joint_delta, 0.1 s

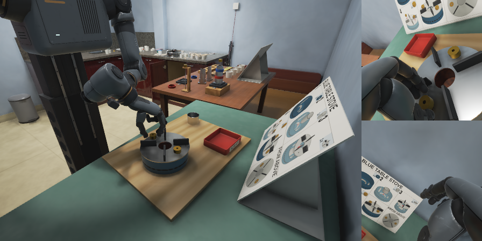R joints 111 35 -66 66 -103 90 -126, 598 68 557, 0 0 -100, 100 0 0, 96, tips 17 -13 122, 29 106 124, 6 107 125, -18 107 121. L joints 17 1 -58 92 -21 -113 106, 442 -7 93, 0 1 -100, -61 -79 -1, 28, tips 17 -24 124, 26 -69 125, 6 -69 125, -13 -40 66. Torso joints 779. Camera 823 -386 424, -50 73 -47, 83 56 -1

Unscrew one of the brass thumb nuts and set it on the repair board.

R501498500498500500500500 L508611456617547597353500t500500500i500499500m500501500r500500501
